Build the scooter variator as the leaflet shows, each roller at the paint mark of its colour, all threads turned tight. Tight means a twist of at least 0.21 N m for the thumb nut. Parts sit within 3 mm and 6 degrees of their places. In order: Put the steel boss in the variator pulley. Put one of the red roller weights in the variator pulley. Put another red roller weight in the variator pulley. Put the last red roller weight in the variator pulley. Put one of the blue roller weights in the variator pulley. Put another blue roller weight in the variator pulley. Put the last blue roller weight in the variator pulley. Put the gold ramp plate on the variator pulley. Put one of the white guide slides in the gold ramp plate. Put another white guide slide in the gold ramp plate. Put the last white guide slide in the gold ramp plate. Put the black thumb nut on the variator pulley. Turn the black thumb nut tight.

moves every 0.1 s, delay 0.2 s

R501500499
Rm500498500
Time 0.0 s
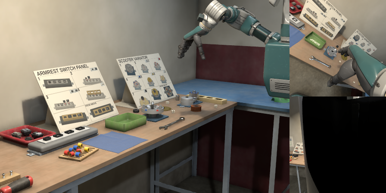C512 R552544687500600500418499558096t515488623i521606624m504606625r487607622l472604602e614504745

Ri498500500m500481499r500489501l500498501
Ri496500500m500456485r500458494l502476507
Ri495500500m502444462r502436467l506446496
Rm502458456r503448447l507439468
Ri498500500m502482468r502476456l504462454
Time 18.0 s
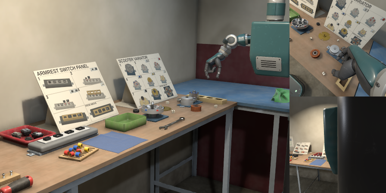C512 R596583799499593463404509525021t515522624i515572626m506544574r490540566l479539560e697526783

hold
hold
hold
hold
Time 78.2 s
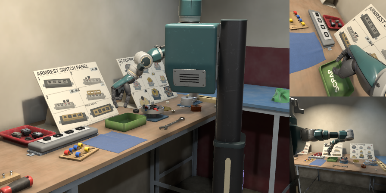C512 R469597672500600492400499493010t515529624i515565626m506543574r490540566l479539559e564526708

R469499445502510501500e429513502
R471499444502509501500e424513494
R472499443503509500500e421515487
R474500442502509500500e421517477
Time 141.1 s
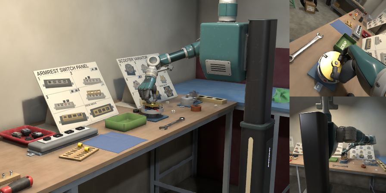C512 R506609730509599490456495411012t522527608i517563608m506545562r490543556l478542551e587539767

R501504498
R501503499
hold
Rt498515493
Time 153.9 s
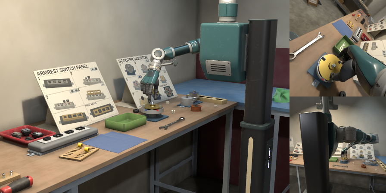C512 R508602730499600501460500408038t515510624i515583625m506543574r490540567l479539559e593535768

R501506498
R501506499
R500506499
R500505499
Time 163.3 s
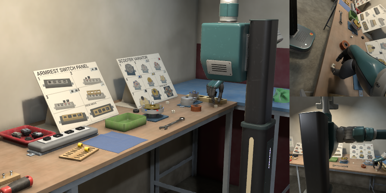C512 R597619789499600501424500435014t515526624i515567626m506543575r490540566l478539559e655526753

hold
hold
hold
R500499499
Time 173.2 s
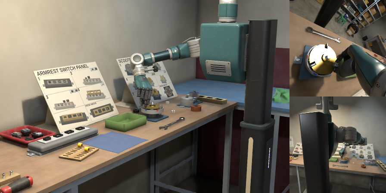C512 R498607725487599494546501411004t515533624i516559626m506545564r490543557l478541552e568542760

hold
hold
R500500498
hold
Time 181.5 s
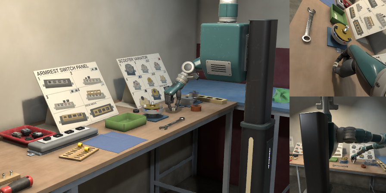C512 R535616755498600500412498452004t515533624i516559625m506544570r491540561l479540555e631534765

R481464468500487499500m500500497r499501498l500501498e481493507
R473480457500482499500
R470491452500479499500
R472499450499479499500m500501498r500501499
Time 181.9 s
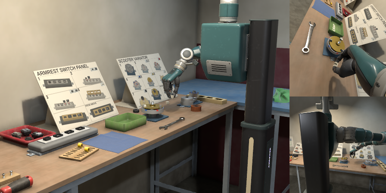C512 R530598747499600500419499441004t515533624i516559625m506544567r490540559l479541553e625531767

R475501454499481500500
R482505467500486500500
R489509480500492500500
R496510491
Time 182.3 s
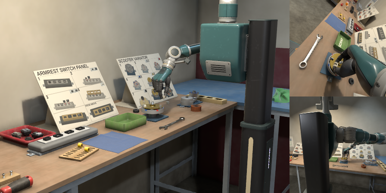C512 R519598727500600500440499420004t515533624i516559625m506545565r490541558l478541553e607535769

R500509496
R501505499
Re499498500
hold
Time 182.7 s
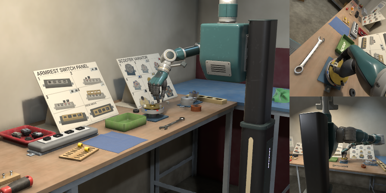C512 R517602724500600500443500418004t515533624i516559625m506545564r490541558l478541553e605537769

hold
R498501498499500498500
R497502498497500497500
R497502498
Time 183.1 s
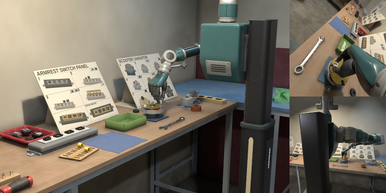C512 R517602724500600500443500418004t515533624i516559625m506545564r490541558l478541553e604536769

hold
hold
hold
R500500499
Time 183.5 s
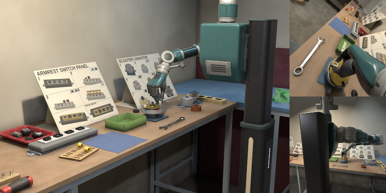C512 R516603724503600497443499418004t515533624i516559625m506545564r490541558l478541553e602537769

R500502499500500499500
R501504499
R501505498
R501505498
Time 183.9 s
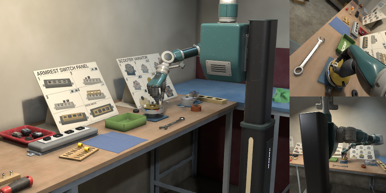C512 R516604724503600497443499418004t515533624i516559625m506545564r490541558l478541553e602537769

R501505497
R501505498
R501505498
R501504498
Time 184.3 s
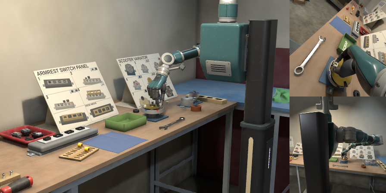C512 R517606724503600497443499418004t515533624i516559625m506545564r490541558l478541553e602538769

hold
hold
R500499499
hold
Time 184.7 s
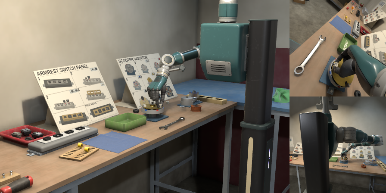C512 R517607724503600497443499418004t515533624i516559625m506545564r490541558l478541553e602539769

R500500498
hold
hold
hold
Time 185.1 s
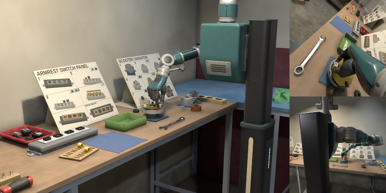C512 R517607724503600497443499418004t515533624i516559625m506545564r490541558l478541553e602539769

R501499499499500499500
R500498499
R500498499498500497500
R499498499496500493500
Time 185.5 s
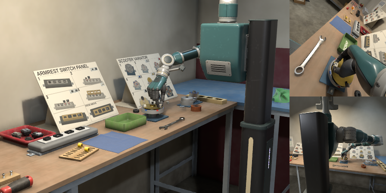C512 R517607724504600496443499418004t515533624i516559625m506545564r490541558l478541553e602539769

R499498499494500492500
R499499499495500493500
R500501498497500496500
R501503498
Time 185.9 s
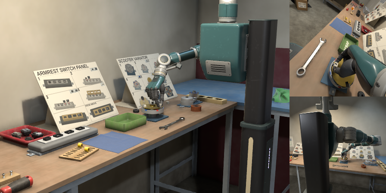C512 R516606724514598489443499418004t515533624i516559625m506545564r490541558l478541553e598540768

R502503498
R501502498
hold
hold
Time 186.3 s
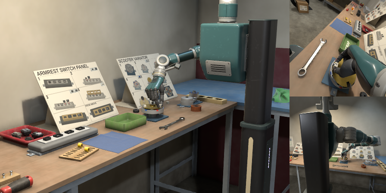C512 R517607724515598488443499418004t515533624i516559625m506545564r490541558l478541553e598540768

hold
Rt501504499i501497499
R501499498t501500500i500499500
Rt500499500i500501500
Rt500498500i499502500
R500499499t500498500i499502500
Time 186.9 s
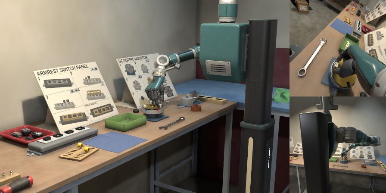C512 R517607723515598488443499418006t515531624i516560625m506545564r490541558l478541553e597540768

Rt500497500i499503500
R500499499i500503500m500500501r500500501l500500501
Ri500503500m500500502r500499504l500499503
R500497499500501500500i500503500m500498505l500499504
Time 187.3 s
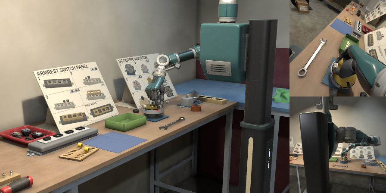C512 R517607723515598488443499418010t514528624i515563625m506545565r490541558l478541553e598540768

R501488502500502500500t501498500i500504500m500499504l500500503
R502478507501505500500r500500502l500500502
R505477521502514501500m500500502r500500502l500500502
R507481535502523502500m500500502r500500502
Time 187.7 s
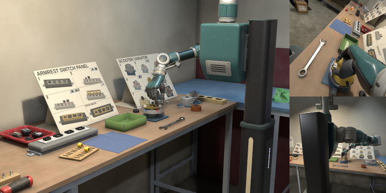C512 R517603725515598488440499420014t515527624i515567625m506544569r490540562l478540557e600538769

R510490543502528502500m500500502r500500502e540488499
R510496545503529501500m500500502r500500502e538490497
R510500545504529501500m500500502r500500502l501499501e532490496
R509500545504529501500m500500502e529492495
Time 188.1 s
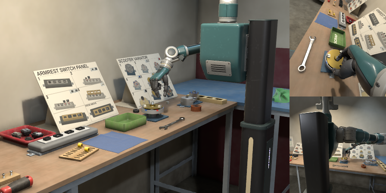C512 R520597742508599486415499447014t515526624i515568625m506543571r490540564l478540558e615533769

R509500545504529501500m500500502
R510500545504530500500
R510501544504530499500
R510500544504529499500
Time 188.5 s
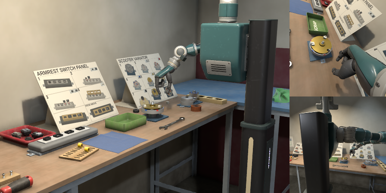C512 R524598762501599489401500487014t515526624i515568625m506543574r490540566l479539559e626531767

R509500545505529499500
R509499545505529499500
R509499545504530499500
R509500545504530498500
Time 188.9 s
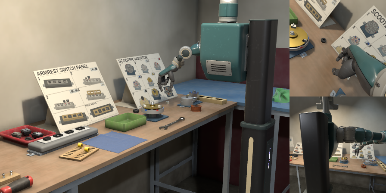C512 R527598782498600494404500529014t515526624i515568625m506543574r490540566l479539559e631530765

R509503545504529497500
R508508543504528497500
R507521533503522498500e486505504
R505532520502515499500e485506504
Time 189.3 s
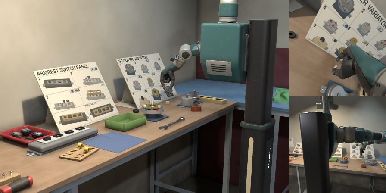C512 R531599801499600498424501565014t515526624i515568625m506543574r490540566l479539559e628531766

R502532508502507499500
R501524501
R500513498
hold
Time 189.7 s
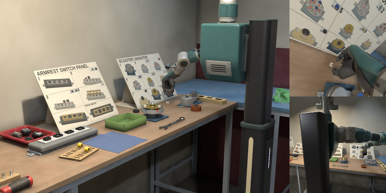C512 R532611807500600499434501575014t515526624i515568625m506543574r490540566l479539559e623533767

hold
hold
R499509503501499501500
R498519507501499502500
R498523506
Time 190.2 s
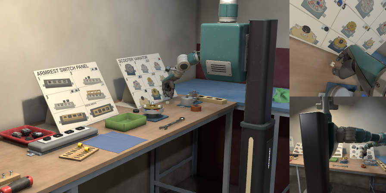C512 R532613807500600500434500575014t515526624i515568625m506543574r490540566l479539559e623534767

R499520502
R500512498
hold
hold
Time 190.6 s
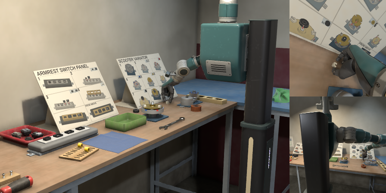C512 R531621810499600500433499574014t515526624i515568625m506543574r490540566l479539559e620537768

hold
Rt500502500i500498500
Rt500508500i500492500
Rt500504500i500495500
Rt500505499i500494499m500500499r500500499l500500499
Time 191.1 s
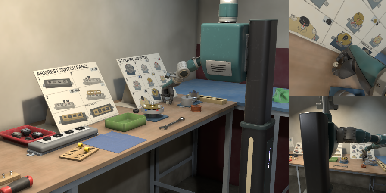C512 R531622810498600501433498574012t515528624i515567626m506543574r490540566l479539559e620538768

Rt500507498i501492498m500500497r500500497l500500497
hold
Rm500500497r500500497
Rm500500497r500500497l501501498
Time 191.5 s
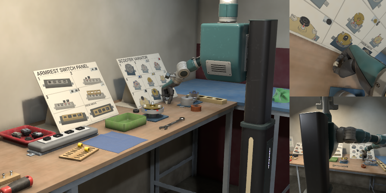C512 R531622809498600501433498574003t515534623i515562625m506543571r490540563l479539557e620538768

R501498499m500500497l501501498
R501487499m500500497r500500497l501501498
R500472499t501505499m500500497l500500498
R498455497501499500500
